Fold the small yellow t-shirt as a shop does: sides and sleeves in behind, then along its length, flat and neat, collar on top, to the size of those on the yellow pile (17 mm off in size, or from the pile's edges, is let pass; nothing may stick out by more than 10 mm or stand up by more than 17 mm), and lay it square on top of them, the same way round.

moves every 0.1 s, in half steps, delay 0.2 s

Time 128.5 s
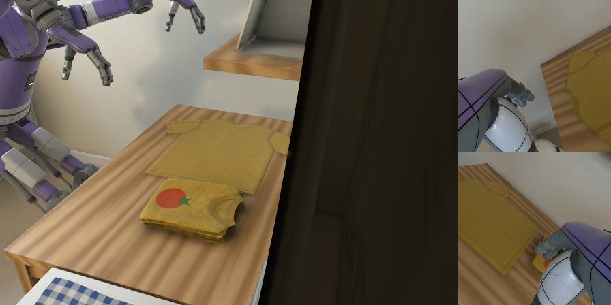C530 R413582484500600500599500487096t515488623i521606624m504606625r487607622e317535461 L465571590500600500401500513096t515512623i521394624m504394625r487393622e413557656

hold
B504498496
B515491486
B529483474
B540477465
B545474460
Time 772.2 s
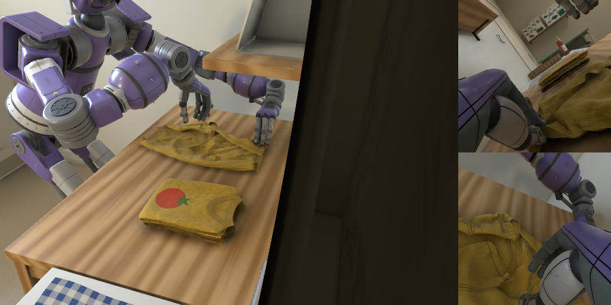C530 R477617501492600496563508577031t515524624i521569625m504569625r488570622e414592436 L531643519485582445521557580000t515462625i522449626m502451626r487453621e484606600

R487498441496498501500
R486498444496498499500
R489498451496500499500
R490496457
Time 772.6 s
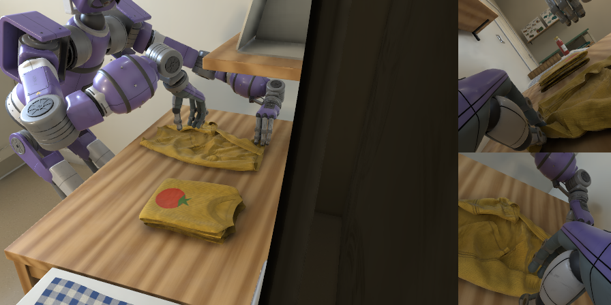C530 R474616487492600494562510578031t515524624i521569625m504569625r488570622e406591431 L531644519485582445521557580000t515462625i522449626m502451626r487453621e484606600

R493498464498500501500
R493500471
R495500478498500501500
R496498487
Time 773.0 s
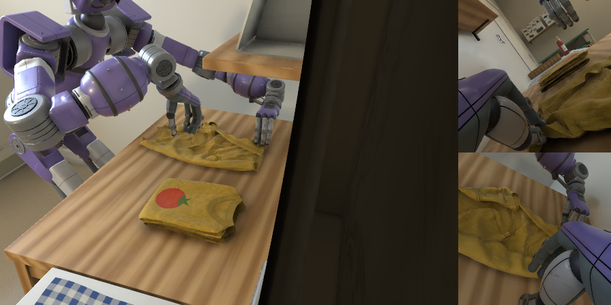C530 R472616478493599492562511577031t515524624i521569625m504569625r488570622e401590429 L531644519485582445521557580000t515462625i522449626m502451626r487453621e484606600

R498498494
hold
hold
R505502503
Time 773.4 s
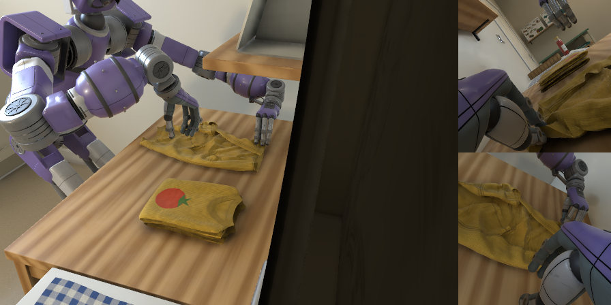C530 R471616476493599491562512577031t515524624i521569625m504569625r488570622e400590429 L531643519485582445521557580000t515462625i522449626m502451626r487453621e484606600

R510504505501498497500
R518506509505494496500
R525506511507492496500
R532510515508492493500
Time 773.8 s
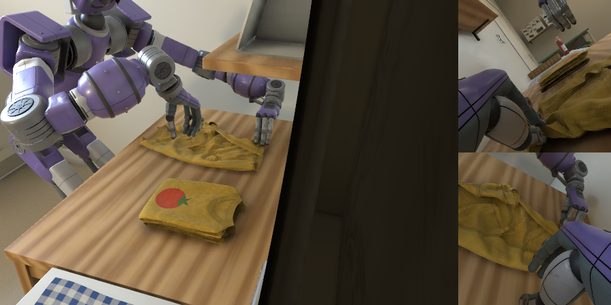C530 R473616477494600493561510579031t515524624i521569625m504569625r488570622e401590430 L531643519485582445521557580000t515462625i522449626m502451626r487453621e484606600

R537512517510490491500
R542514520511488490500
R547516521514488491500e528514516
R551518521516488491500
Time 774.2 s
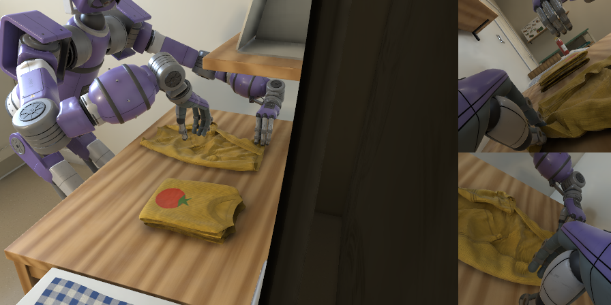C530 R481619481500600500555500584031t515524624i521569625m504569625r488570622e407594432 L531643519485582445521557580000t515462625i522449626m502451626r487453621e484606600

R551516521516488491500
R554518523516488491500
R554520523515488489500
R551522521516488491500
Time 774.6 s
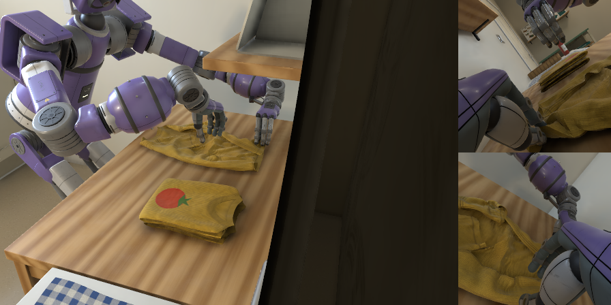C530 R493623486506599512546486588031t515524624i521569625m504569625r487570622e414598438 L531643519485582445521557580000t515462625i522449626m502451626r487453621e484606600

R548522518517490493500
R543520516515492493500
R540520514512494492500
R535522512511496494500
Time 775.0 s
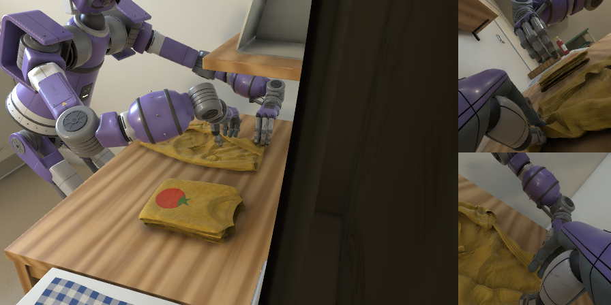C530 R504627491510596525538473588031t515524624i521569625m504569625r487570622e422602445 L531644519485582445521557580000t515462625i522449626m502451626r487453621e484606600

R528520510511496494500
R525520507509498495500
R522522503507500496500
R520524504507500496500
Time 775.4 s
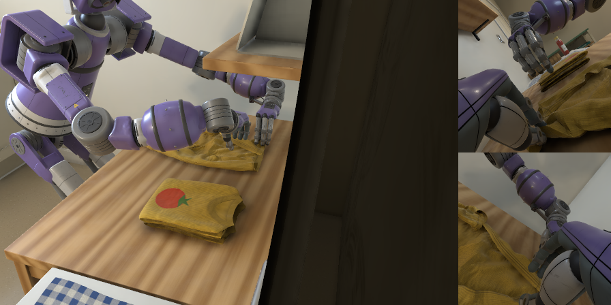C530 R511631494513593533534465587031t515524624i521569625m504569625r487570622e427605451 L531643519485582445521557580000t515462625i522449626m502451626r487453621e484606600

R518524505508500498500
R518524503508502498500
R513522502505502496500
R509522501503500497500
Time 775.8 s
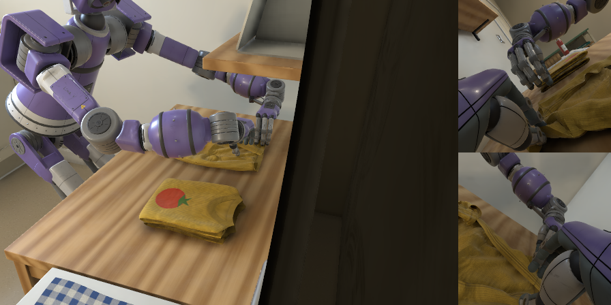C530 R515637495515591538534459585031t515524624i521569625m504569625r487570622e430607456 L531644519485582445521557580000t515462625i522449626m502451626r487453621e484606600

R506518500
R504510499502500499500
R500502500
hold
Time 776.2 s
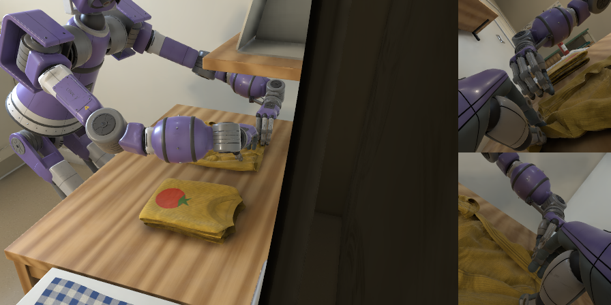C530 R516640495516590540533456584031t515524624i521569625m504569625r487570622e431608458 L531644519485582445521557580000t515462625i522449626m502451626r487453621e484606600

hold
R500506500
R500512500
R500514500
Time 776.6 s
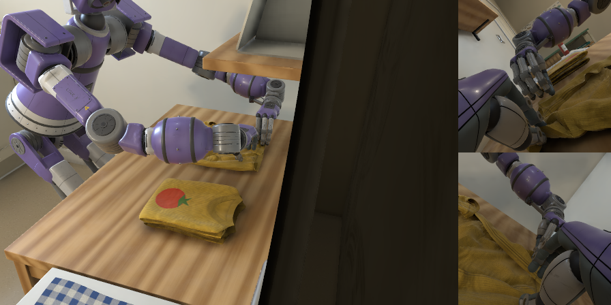C530 R516641495516590541533456584031t515524624i521569625m504569625r488570622e431608458 L531643519485582445521557580000t515462625i522449626m502451626r487453621e484606600

R500514500
R500512500
R500510500
R500508500
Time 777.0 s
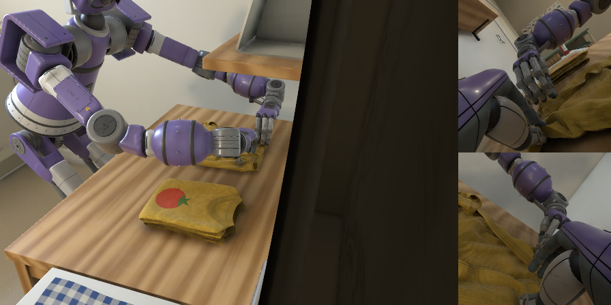C530 R516644495516590541533456584031t515524624i521569625m504569625r488570622e431609459 L531644519485582445521557580000t515462625i522449626m502451626r487453621e484606600

R500506500
hold
L501500497
R502502499 L503502497502498499500
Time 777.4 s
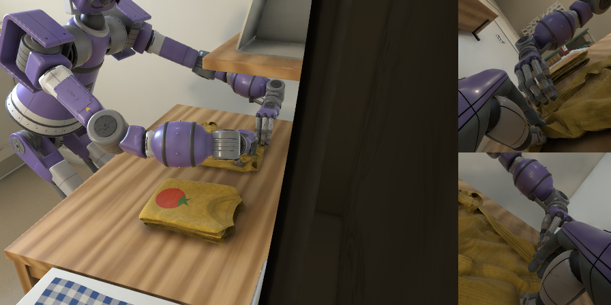C530 R516644495516590540533456584030t515525624i521569625m504569625r487570622e431610459 L531643519485582445521557580000t515462625i522449626m502451626r487453621e484606600

R501502497 L503502495504498499500
R501502497500502500500 L503500495
R501502496t499498501 L503500495504498499500
R501502496500502500500 L503500495504498499500
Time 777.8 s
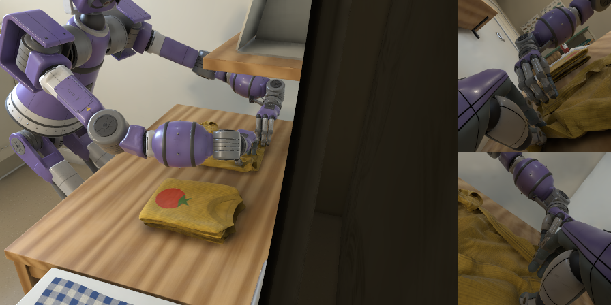C530 R517644495516590540534456584029t516526624i521569625m504569625r488570622e431609459 L531644518486583446520555581000t515462625i522449626m502451626r487453621e484606599

R501502496500502500500 L504500492504498499500
R501502496500502500500t498496500 L503500491506498498500
R500502494500502500500 L503502491506498498500
R500502494500504500500 L506500492506498498500
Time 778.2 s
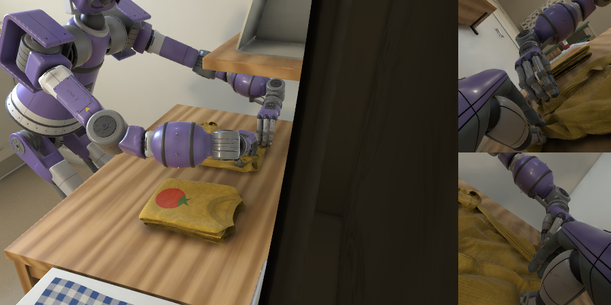C530 R517644494517590540535457583028t516527624i521569625m504569625r487570622e431610459 L532644517488585449519552583000t515462625i522449626m502451626r487453621e485605599

R500502494t499495501 L505500490506498500500
R502502493500502500500 L505500490506496498500
R502502493500502500500 L505502490506496498500
R501502496500504500500t499494501 L505502490506498498500
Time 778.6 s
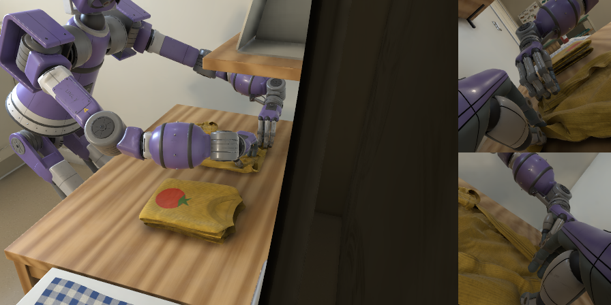C530 R517645492518590540537457582029t515526624i521569625m504569625r487570622e430610458 L533644515490587453518548586000t515462625i522449626m502451626r487453621e485604597

R501502496 L505500488506498498500
R502502493500502500500 L505500490506496500500
R502502493500502500500t500494501 L505500490506496500500
R500502494500502500500 L505502490506498498500
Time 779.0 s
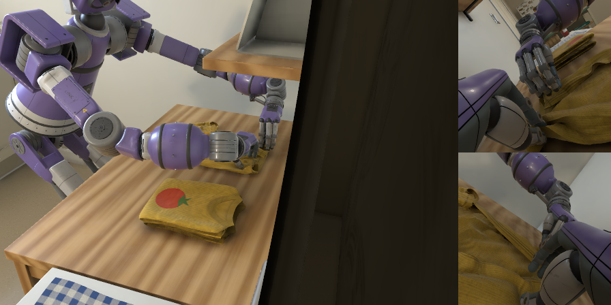C530 R517644491519590539538456581030t515525624i521569625m504569625r488570622e430610458 L534644513491590456516544588000t515462625i522449626m502452626r487453621e486602595

R500504494500502500500 L505502490506498498500
R500504494500502500500 L506500492506498498500
R500504494500504500500 L506500492504498499500
R501504496 L504500492504498499500
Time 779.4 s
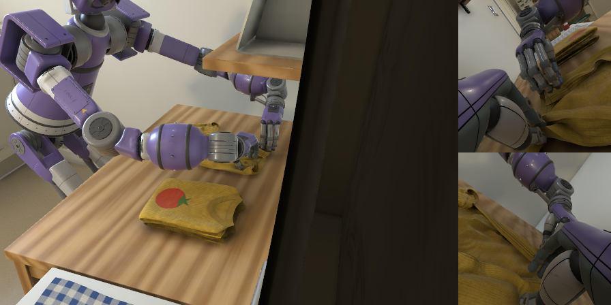C530 R517644490519590539540456581030t515525625i521569625m504569625r487570622e429610457 L535644511493591460515540590000t515462625i522449626m502452626r487453621e487601593

R501504496t499494500 L502502493504498499500
Re500494494 L503502495
R501502497500502500500 L503502497503498501500
L503500497
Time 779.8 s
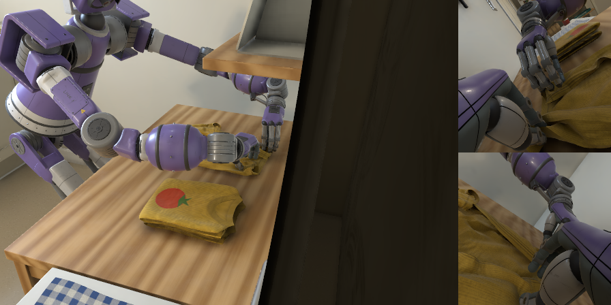C530 R517644489520590539541456580030t515525624i521569625m504569625r487570622e429610456 L536645510494592462515538591000t515462625i522449626m502452626r487453621e487601592

L501500497502500499500
R499504498
hold
hold
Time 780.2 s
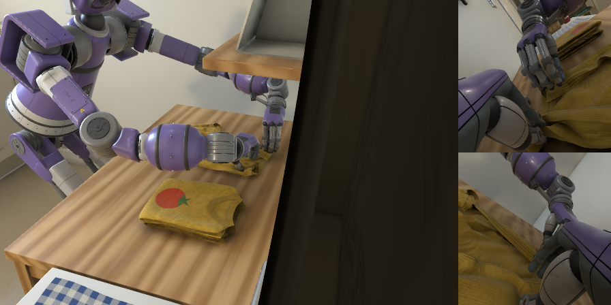C530 R517644489520590539541456580031t515524624i521569625m504569625r488570622e428610456 L536645510494593463514537592000t515462625i522449626m502452626r487453621e487600591

hold
R500500500 Lt505461480i496523489m503511493r500498500
R500498500 L500500500498500501500t503478490i498509495m501500497r499492501
R502496499t500496501 Lt501501497i499491500m501488499r500487501
R502492499 L501500502496500501500t500511499i499490499m502484500r500483500
R500490500t500498501 L501502504496500499500t500514500i499484499m502485500e500498506
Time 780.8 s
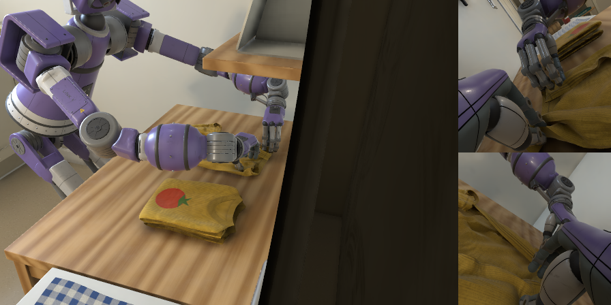C530 R517644489520590539542456580033t514522624i521569625m504569625r487570622e428610455 L536644510494592462514538591000t515461624i522446626m502448625r487447622e487600591

R500490500t500501500 L501502504496500499500t500513501m502490500r500492499
R500490500t500504499 L501500504496498501500t500504500i500494500m501496500
R500492500 L502500506496498501500r500498500
L504500511496498501500i500502500m499501500
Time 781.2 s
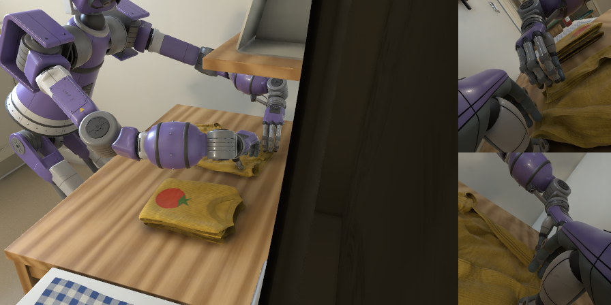C530 R517642489520590539541456580034t515521625i521569625m504569625r488570622e428609455 L536645510494591459513541590027t515474624i521432625m505433625r487434621e487601592

R501498502t500501500 L502500514496496501500
R501498502498498501500 L503500516496496499500
L503500516496496499500
R501500502498498501500 L504500518496496501500
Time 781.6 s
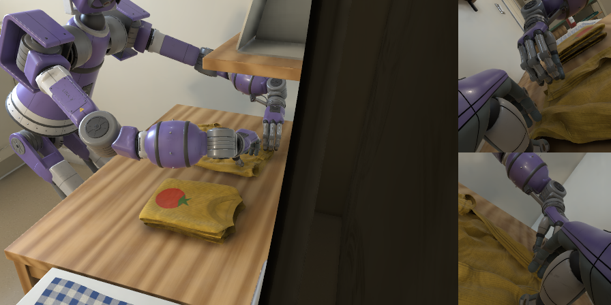C530 R517641489520590538541457580031t515524624i521569625m504569625r488570622e428608455 L537644513494590457511544589025t515473624i521433625m504433625r487433621e486602596

R501500502 L503498516
R501498502499498503500 L504496518
R501498502497498503500 L502492518502500499500
R501500504494498502500 L500488519504502499500
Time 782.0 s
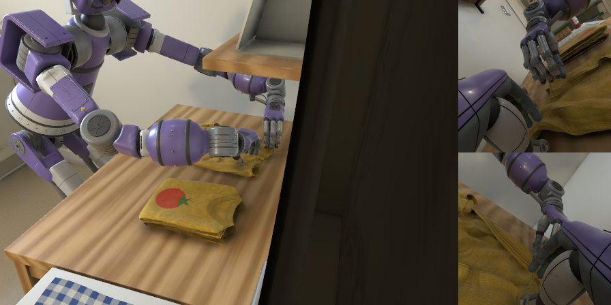C530 R517641489519591538540458581031t515524624i521569625m504569625r488570622e429608455 L538644517495589455509545589025t515473624i521434625m504434625r487433621e486602599

R499500504492498502500 L500482521506502498500
R499500504491496505500 L498480521506502500500
R502500506489496506500 L498478521506502500500
R502500508487496506500 L498480520506504500500
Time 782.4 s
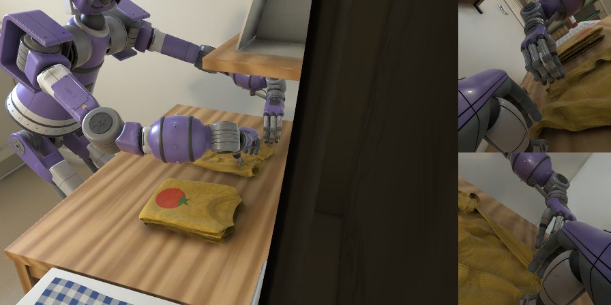C530 R517641490515593533540464584031t515524624i521569625m504569625r488570622e431606456 L538640521495591458511542590025t515473624i521434625m504434625r487433621e486600604

R501500508485494507500 L498482520504504499500
R501500508485494507500 L498484520504502499500
R501500510483494507500 L497484518504502499500
R501502510482494508500 L495484518504504501500
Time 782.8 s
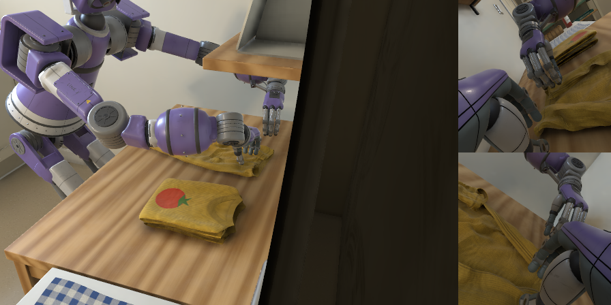C530 R517641491510597524538474589031t515524624i521569625m504569625r488570622e434602458 L537637526495592462513539591025t515473624i521434625m504434625r487433621e486597607

R502502508483494505500 L496486520504504501500
R501502508485494505500 L497486518
R500502506485496507500 L497486516502504499500
R500500506487496504500 L497488516502504499500e502484512
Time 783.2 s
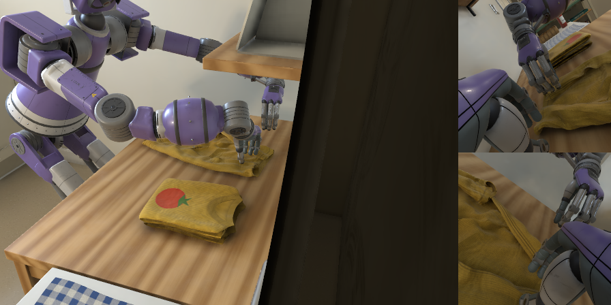C530 R517642493504599512534488593031t515524624i521569625m504569625r488570622e437599460 L536633530494593464515536592025t515473624i521434625m504434625r487433621e486595610

R500500506489496504500 L495490512502502499500e502486512
R499502504490498503500 L497492509502502499500
L498494507
R500500500498500501500 L501498502
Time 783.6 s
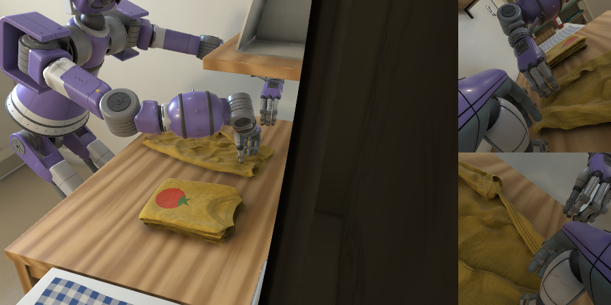C530 R517642494501600503533497595031t515524624i521569625m504569625r487570622e440597462 L535631533494594466517535592025t515473624i521434625m504434625r487433621e486593612

hold
hold
hold
R498498501
R496498501498500501500
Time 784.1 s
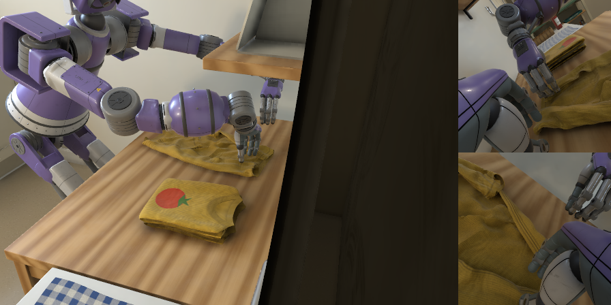C530 R517642493501600502533498595031t515524624i521569625m504569625r487570622e440596462 L535631533494594466517534592025t515473624i521434625m504434625r487433621e486593612

R492496502496502501500
R490494503496502501500
R487492504495502504500
R485492505493502504500
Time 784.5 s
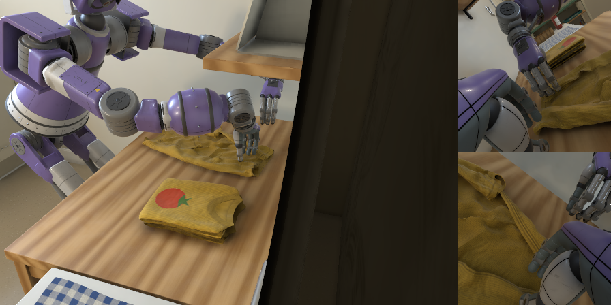C530 R516641494500600500533500594031t515524624i521569625m504569625r487570622e439597461 L535631533494594466518535592025t515473624i521434625m504434625r487433621e486593612

R485492505492504502500
R483494505492504502500
R481494506492504502500
R480496504492502502500
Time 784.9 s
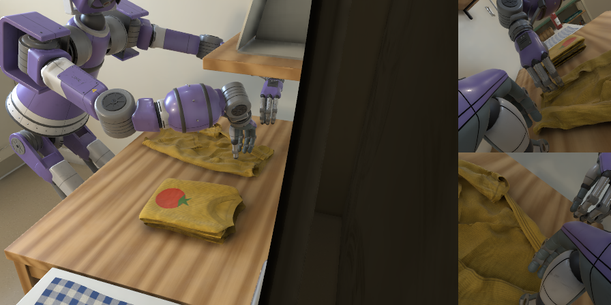C530 R512639495498600494536506593031t515524624i521569625m504569625r488570622e437596458 L535631533494594466518535592025t515473624i521434625m504434625r487433621e486593612

R481498506493502504500
R479500507493502504500e492492488
R475500506493502504500
R471500507491502505500
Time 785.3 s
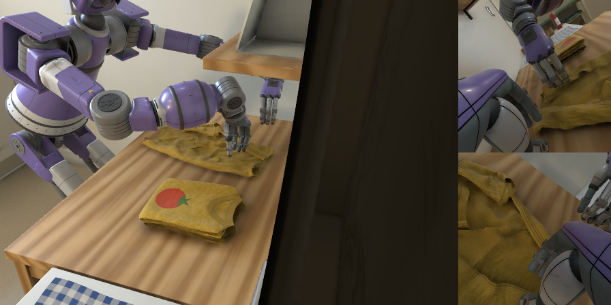C530 R508639496495599488537513592031t515524624i521569625m504569625r487570622e435596455 L535631533494594466517535592025t515473624i521434625m504434625r487433621e486593612

R471502507491502505500
R471502507490502503500
R472504505492502502500
R476504504493502504500
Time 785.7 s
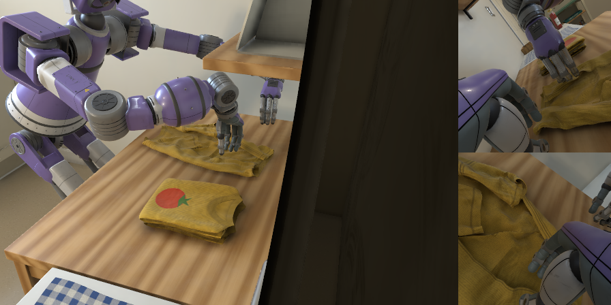C530 R501639497492598481538520590031t515524624i521569625m504569625r487570622e433595452 L535631533494594466517535592025t515473624i521434625m504434625r487433621e486593612

R482506504495500504500
R489506506
R492508502498500501500
R496508501
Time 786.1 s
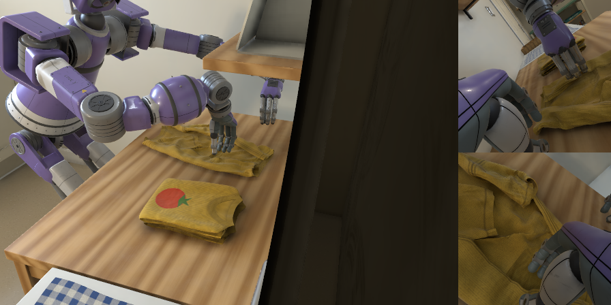C530 R497640498491597478538524589031t515524624i521569625m504569625r488570622e431596451 L535631533494594466517535592025t515473624i521434625m504434625r487433621e486593612

R498510501
R498512501
R498514501
R498512501
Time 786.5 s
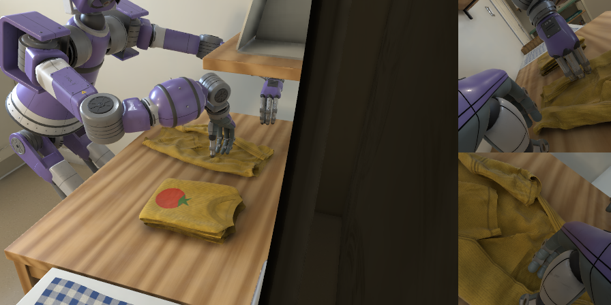C530 R496642498490597477538525589031t515524624i521569625m504569625r487570622e431597451 L535631533494594466517535592025t515473624i521434625m504434625r487433621e486593612

R498510501
R500506500
hold
hold
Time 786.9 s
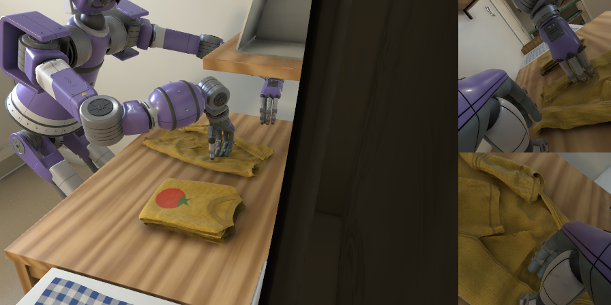C530 R496644498490597477539525589031t515524624i521569625m504569625r488570622e430598451 L535631533494594466517534592025t515473624i521434625m504434625r487433621e486593612

R499500498t500503500i500498500m500497500r500497500
R496502495t500505500i500496500m500495500r500495500
R496502493m500495500r500495500
R498502492t500504500i500496500m500495500r500495500
R498502494t500504500i500496500m500495500r500495500
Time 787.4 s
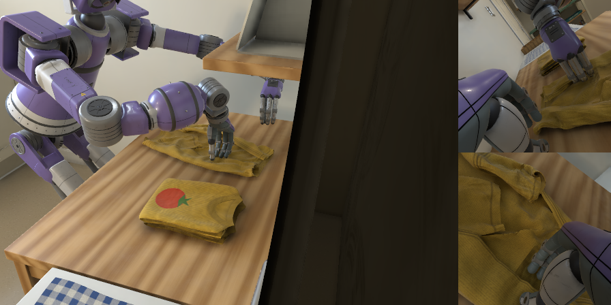C530 R496645497490597477539525589023t515528624i521566625m504565625r488566622e430598450 L535631533494594466517535592025t515473624i521434625m504434625r487433621e486593612

R498502494t500504500i500496500m500495500r500495500
R496500495t500504500i500496500m500495500r500495500
R496500495t500504500i500496500m500495500r500495500
R499500496t500504500i500496500m500495500r500495500
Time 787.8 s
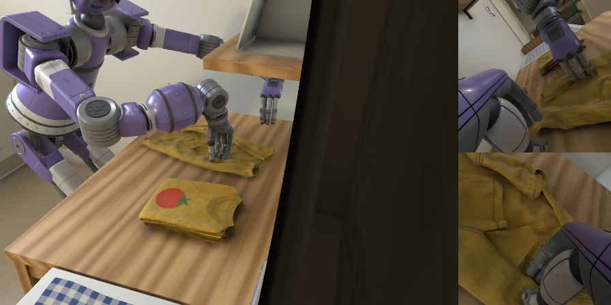C530 R495645496491597477538525589014t515532624i521562625m504559625r487560622e429598449 L535631533494594466517535592025t515473624i521434625m504434625r487433621e486593612

R499498496t500504500i500495500m500495500r500494500
R499498496t500504500i500495500m500495500r500494500
R499498496t500504500i500495500m500495500r500494500
R499498498t500505500i500495500m500494500r500494500
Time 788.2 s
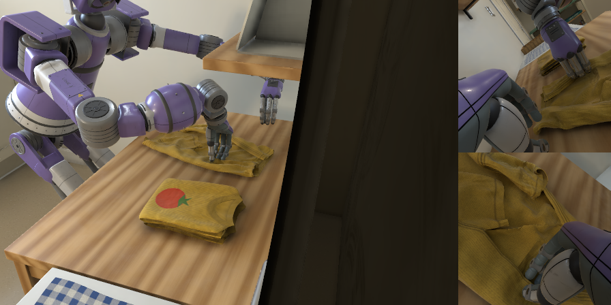C530 R495645495491597477538525589004t515537624i521556625m504553626r487553622e428598449 L535631533494594466517535592025t515473624i521434625m504434625r487433621e486593612

Rt500505500i500495500m500494500
Rt500506500i500494499
Rt500507499i500493498
Rt501517494i499491496m501494496
